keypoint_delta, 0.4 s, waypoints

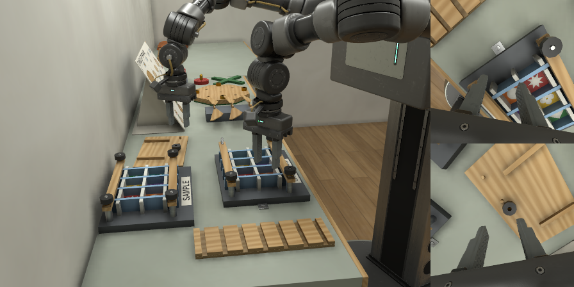R -130 436 1218, 0 100 0, -91 0 42, 43. L 108 434 915, -1 100 0, -73 0 69, 43. Base. Camera 1304, -1 39 92, 100 4 0

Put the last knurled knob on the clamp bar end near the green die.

R486531504502499507497499494 L530500503484499451518499549 B500500500
